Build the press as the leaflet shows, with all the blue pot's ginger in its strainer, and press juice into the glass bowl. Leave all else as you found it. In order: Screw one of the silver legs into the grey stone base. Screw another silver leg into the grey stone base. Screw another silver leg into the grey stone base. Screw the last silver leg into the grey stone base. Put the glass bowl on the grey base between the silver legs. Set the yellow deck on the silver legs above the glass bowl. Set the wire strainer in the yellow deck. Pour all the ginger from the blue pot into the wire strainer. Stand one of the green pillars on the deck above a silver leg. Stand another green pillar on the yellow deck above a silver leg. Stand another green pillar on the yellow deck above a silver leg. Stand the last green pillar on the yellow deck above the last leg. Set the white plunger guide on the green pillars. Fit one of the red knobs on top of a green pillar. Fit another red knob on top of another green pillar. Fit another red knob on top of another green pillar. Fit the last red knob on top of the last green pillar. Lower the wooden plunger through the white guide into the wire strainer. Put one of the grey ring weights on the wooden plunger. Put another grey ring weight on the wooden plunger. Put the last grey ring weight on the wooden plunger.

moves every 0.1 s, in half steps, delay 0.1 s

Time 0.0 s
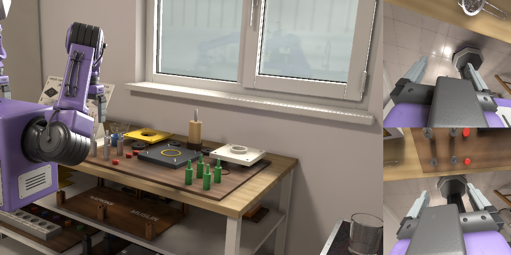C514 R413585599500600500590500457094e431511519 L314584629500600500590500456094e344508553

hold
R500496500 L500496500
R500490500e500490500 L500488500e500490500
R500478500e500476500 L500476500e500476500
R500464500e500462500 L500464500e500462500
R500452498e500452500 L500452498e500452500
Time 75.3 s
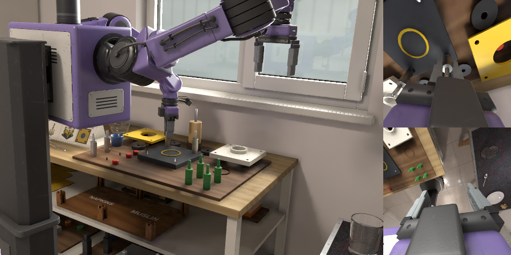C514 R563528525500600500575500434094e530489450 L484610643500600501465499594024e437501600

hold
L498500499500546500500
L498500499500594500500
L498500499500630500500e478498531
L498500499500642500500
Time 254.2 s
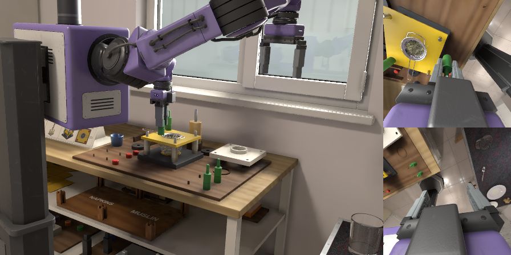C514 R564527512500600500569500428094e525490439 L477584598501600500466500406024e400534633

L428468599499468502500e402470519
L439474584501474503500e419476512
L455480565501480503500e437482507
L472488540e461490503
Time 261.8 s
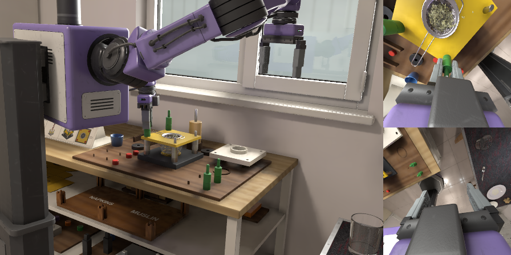C514 R564527512500600500569500428094e525490439 L465594615504600500484500401024e381536634

L502508501
L500510500
L500510500500500500500
hold
L500508500
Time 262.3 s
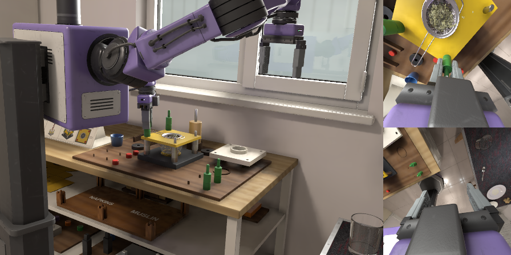C514 R564527512500600500569500428094e525490439 L465594615504600500484501401024e381536634

hold
L500506500500500500500
L502500501
hold
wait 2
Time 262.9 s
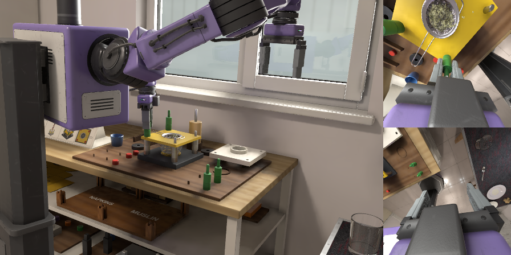C514 R564527512500600500569500428094e525490439 L465594615503600500484500401024e381536634

hold
L500500500500500500517
hold
hold
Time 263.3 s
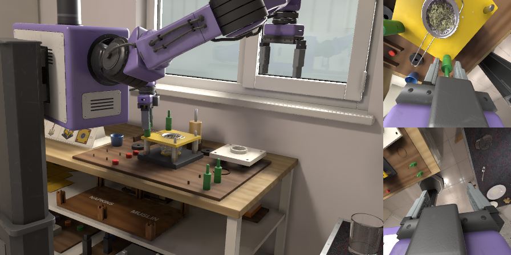C514 R564527512500600500569500428094e525490439 L465594615503600500484501401041e381536634

hold
L500488500
L499468502
L499440502
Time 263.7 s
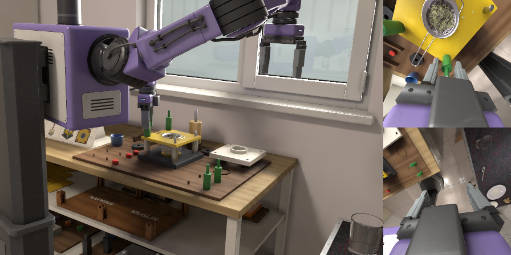C514 R564527512500600500569500428094e525490439 L465592615503600500484501401041e381535634

L500410500e501460507
L500400500e504460506
L500408500
L500434500500500500500
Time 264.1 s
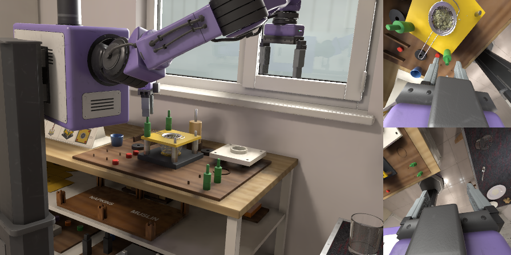C514 R564527512500600500569500428094e525490439 L465577615504600500484501401041e382528635

hold
L498486499
hold
hold
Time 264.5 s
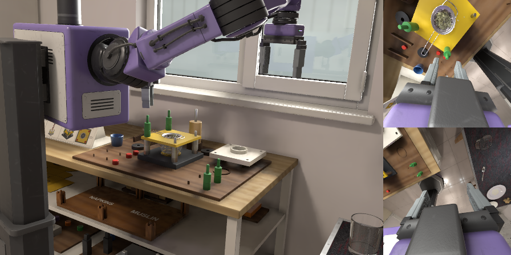C514 R564527512500600500569500428094e525490439 L465573615504600500484501401041e382526636

L500500500
B500500499
B500500493
B500500482
B500500468
R502500496 L502500496 B500500455
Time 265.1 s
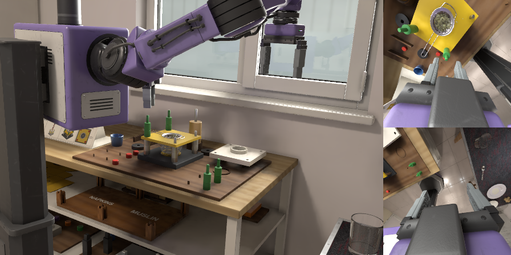C514 R564527507500600500566500425094e521490434 L468573613504600500481500402041e388526637

R500502494 B500500445
R500500494 L503500497 B500500437
R499500496 B500500430
B500500426
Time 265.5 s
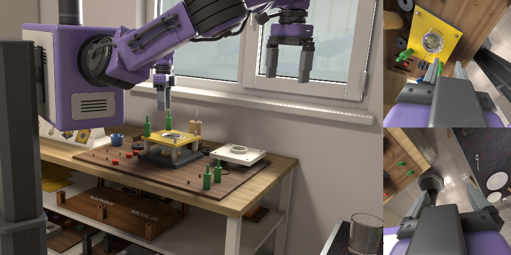C514 R562527480500600500553500415094e506490415 L486573602504600499464501407041e413526639

B500500425
B500500425
B500500428
B500500434
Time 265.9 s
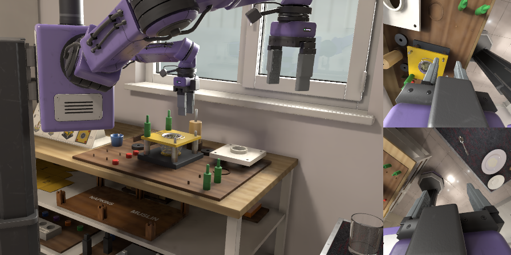C514 R552527447500600500532500405094e483490396 L506573583503600498444501417041e443526636

B500500442
B500500451
B500500462
R501500504 L498500502 B500500474
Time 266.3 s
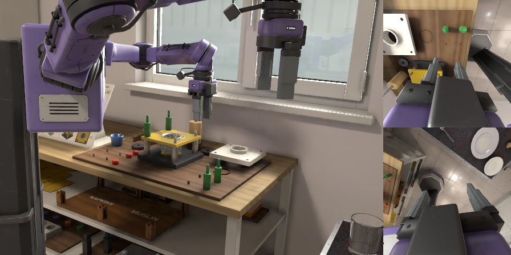C514 R540527425500600500516500401094e465490387 L517573566503600498431501428041e462526630

B500500488
R503500506 L499500504
L499500504
R501498504
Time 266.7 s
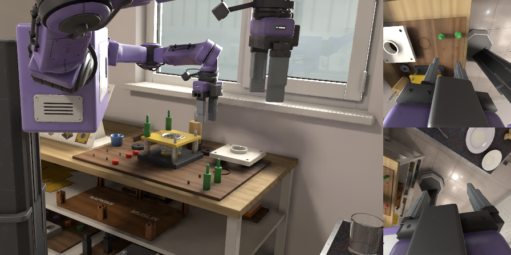C514 R537528421500600500512500401094e463490386 L519573563503600498428501430041e465526629

hold
hold
L508518499
L516540499
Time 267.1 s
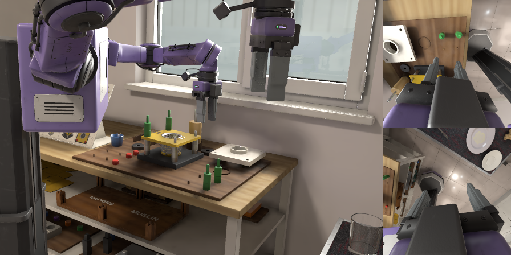C514 R538527421500600500512500401094e463489386 L519573563503600498429501430041e465526629

L530572498502502502500
L540594496503502504500e525546473
L546608495503502504500e528556466
L546610493503502504500e526558465
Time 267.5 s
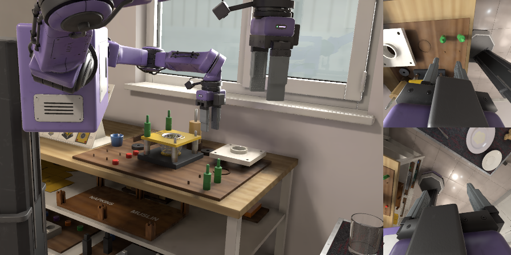C514 R537527422500600500512500401094e463490386 L524585563501600499428500430041e468532625

L540596495
L530574496
L518546499
hold
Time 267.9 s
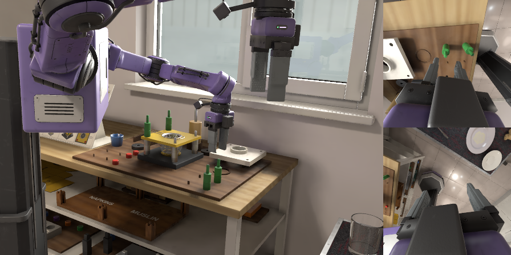C514 R538527422500600500512500401094e463490386 L530600562500600500427500431041e471539621

hold
hold
hold
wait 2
L502518500
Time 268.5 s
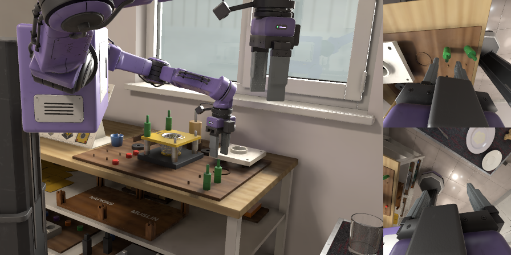C514 R538527422500600500512500401094e463490386 L531601562500600500427500431041e471539621

L502538500500502502500
L502560500e500530488
L500570500e497534486
L500568500e495536487
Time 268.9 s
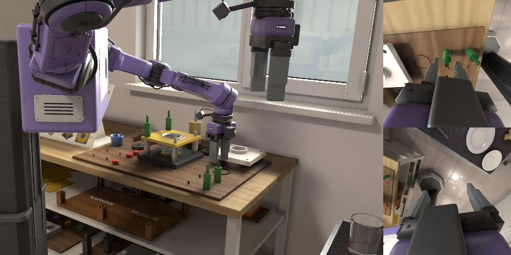C514 R538527421500600500512500401094e463490386 L532609562499600500427499432041e472543619

L498560500
L498540500
hold
L500506500
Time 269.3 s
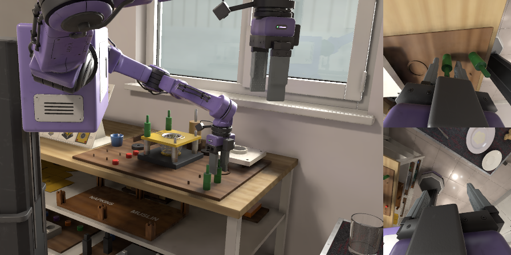C514 R538527422500600500512500401094e463489386 L531617562499600500427499432041e471547618

L500500500502500500460
hold
hold
hold
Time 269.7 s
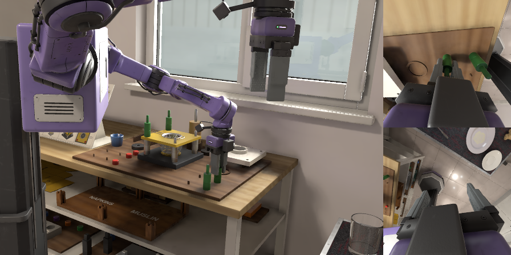C514 R538527422500600500512500401094e463489386 L531617562499600501427500432024e471547617

hold
L500500500
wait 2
L500478500
L497456507500498500500
L492436532500490500500
L481428563500480500500e463462550
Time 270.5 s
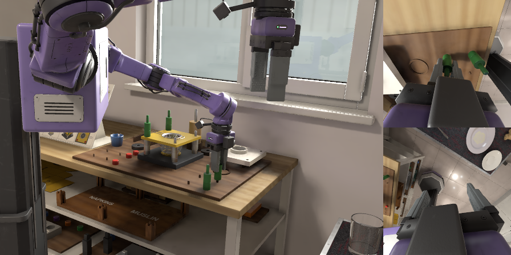C514 R538527421500600500512500401094e463489386 L531612563500600501428500431024e471543619

L472428591500472500500e441460564
L466432610500468500500e429460566
L462438619500464502500
L462440621500464502500
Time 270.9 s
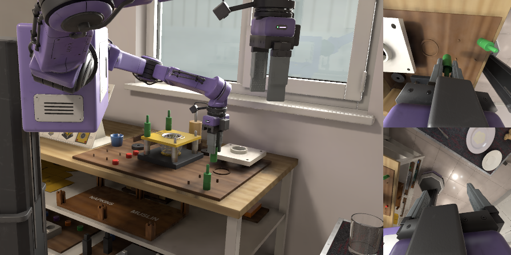C514 R537527422500600500512500401094e463489386 L526600579500600501441501419024e460537630

L462438621500464502500
L462438623500464502500
L462438623500462502500e415464536
L462440623500462500500
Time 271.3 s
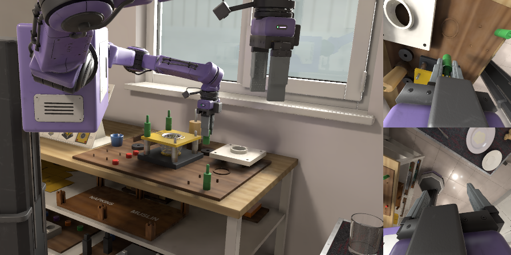C514 R538527421500600500512500401094e463489386 L520590600499600500459500409024e446529638

L462442621500464500500
L465444615502466500500
L471452595500472502500
L477464572500478502500
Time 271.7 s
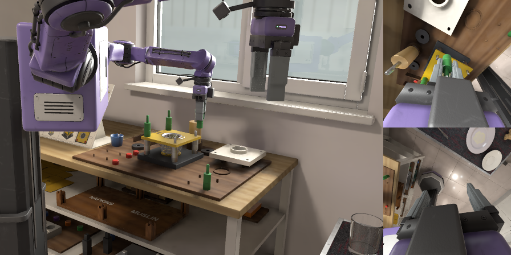C514 R537527422500600500512500401094e463489386 L514581619500600500478500403024e434524642

L488478543
L494490522
hold
hold
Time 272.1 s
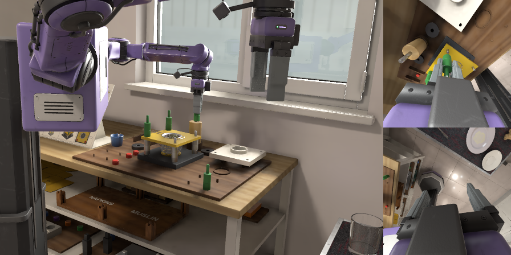C514 R538527422500600500512500401094e463489386 L512578624499600500483500401024e431522642

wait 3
L500518498500498498500
L497538494
L497552494
L497554496500500498500
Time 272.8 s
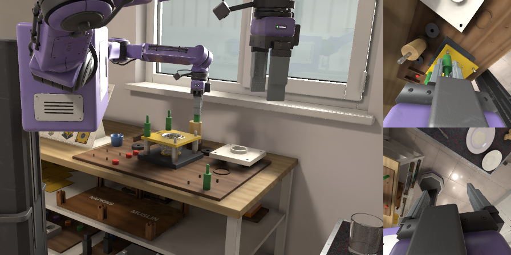C514 R538527422500600500512500401094e463489386 L512582624500600500484500401024e431523642

L498544498
L498532500
L498518500
hold
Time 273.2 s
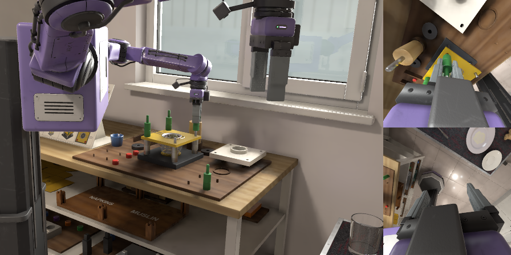C514 R538527422500600500512500401094e463489386 L512589623500600500484500401024e431524642

L500502500
hold
hold
L500510500
L500520500
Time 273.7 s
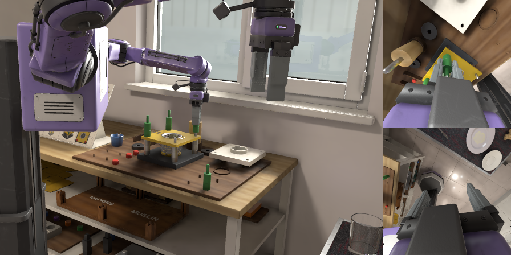C514 R538527422500600500512500401094e463489386 L512590623500600500484500401024e431524642

L500526500
L500524500
L500518500
hold
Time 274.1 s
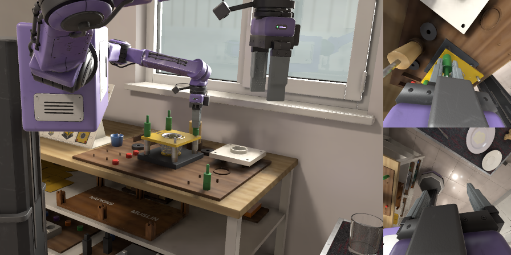C514 R538527422500600500512500401094e463489386 L512593623500600500484500401024e431524642

hold
hold
hold
L500500500
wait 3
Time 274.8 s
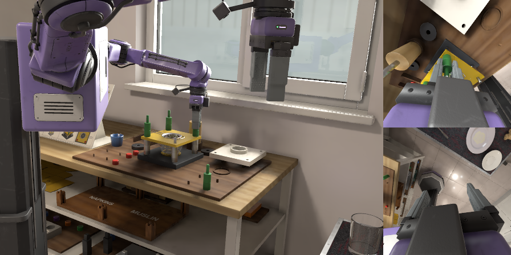C514 R537527422500600500512500401094e463489386 L512594623500600500484500401024e431525642

L500500500500500500517
hold
hold
hold
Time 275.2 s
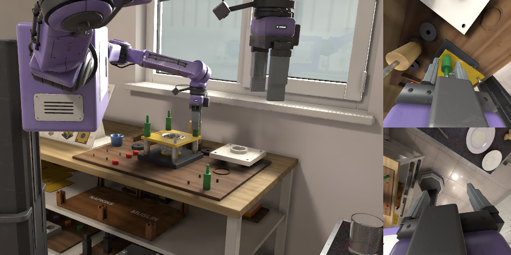C514 R538527422500600500512500401094e463489386 L512594623500600500484500401041e431525642

hold
L500486500
L500466498
L501434496
L502408487500502500500
L505410460500512500500
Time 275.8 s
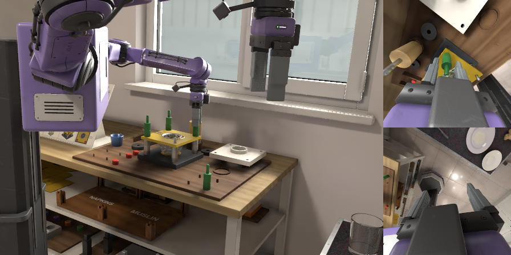C514 R538527422500600500512500401094e463489386 L512587623500600500484500401041e431523642

L508432425500522500500
L513472396500530500500
L514506379500534502500
L515530375500536502500e564522486
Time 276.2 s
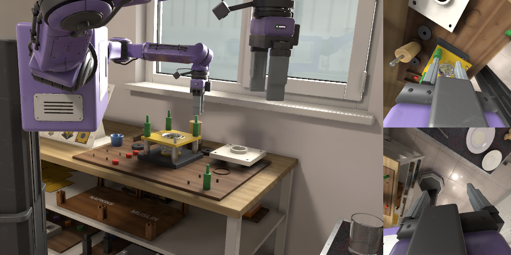C514 R537527422500600500512500401094e463489386 L514577611501600500472500404041e437523641

L515540373500538500500e570530481
L515546373498538500500
L515546373498536500500
L515546373500536500500
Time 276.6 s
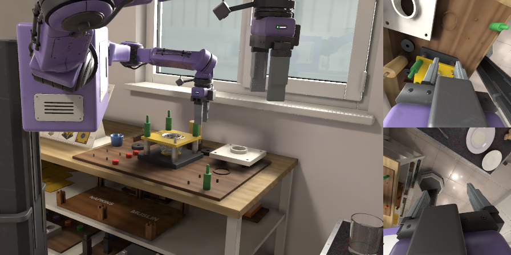C514 R538527422500600500512500401094e463489386 L516584590500600500452500412041e449527637

L514546371500536500500e581536456
L514546371500538500500e583540446
L513546373498538500500e582540438
L513546377498536498500e577540433
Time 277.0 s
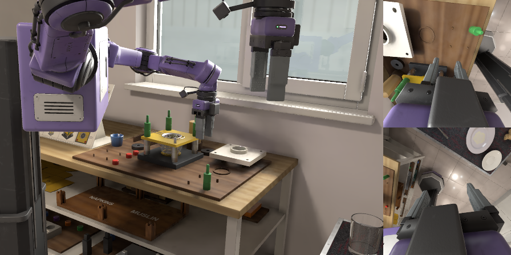C514 R538527421500600500512500401094e463489386 L519592568499600501434500425041e464533628

L512544382500534498500e570540430
L512540400500528498500
L508534423500522498500
L506524454
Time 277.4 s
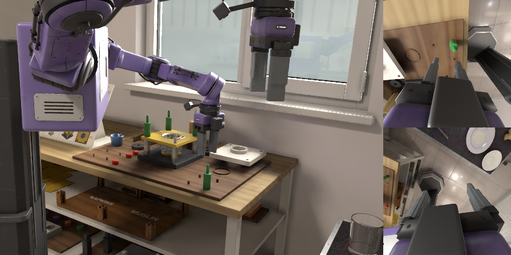C514 R538527421500600500512500401094e463489386 L521599550500600501421500438041e474539618

L502514479
L501506494498502500500
hold
L500500500
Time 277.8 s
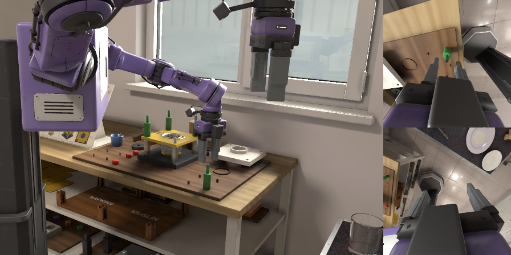C514 R537527422500600500512500401094e463489386 L521601546500600500419500441041e476540616

hold
hold
L500518500
L500536502
L500558502e494532491
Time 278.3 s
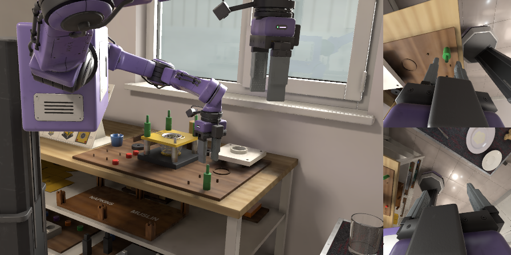C514 R537527421500600500512500401094e463489386 L521603546500600500419500441041e475541615

L500570500e492538489
L500570500502500498500e492538489
L500560500
L500540502
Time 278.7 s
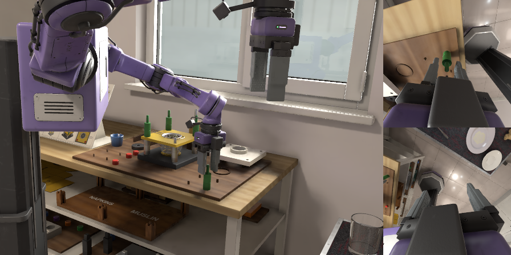C514 R538527422500600500512500401094e463489386 L522614546500600500419500441041e474547614

hold
hold
L500500500500500500460
hold
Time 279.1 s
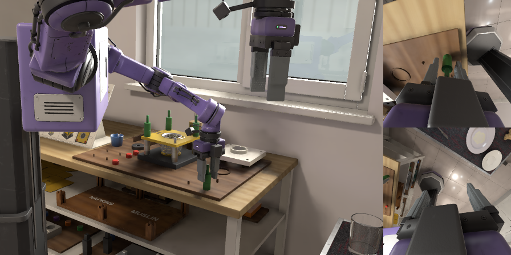C514 R538527422500600500512500401094e463489386 L522617546501600501419501441040e474548613

hold
L500500500
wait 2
L498478500
L495454507500498500500
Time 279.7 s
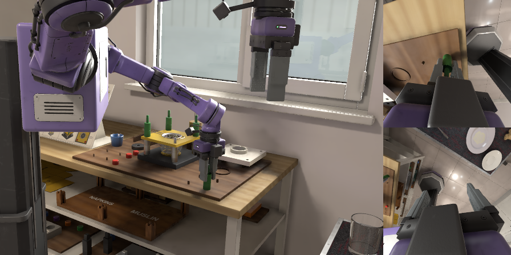C514 R538527422500600500512500401094e463489386 L522617546500600501419501441024e474547614

L482430532500488500500e483464538
L465420562500478500500e459456563
L447420587500468502500e434450582
L439424605500462502500e417444587
